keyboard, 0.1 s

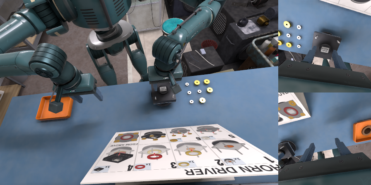R -235 423 200, -1 100 -1, -100 -1 -6, 68. L 37 490 266, 0 100 0, -100 0 -6, 53. Base. Camera 587, -12 89 45, 99 13 0

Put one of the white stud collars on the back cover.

L> d17 r3 w1 x26
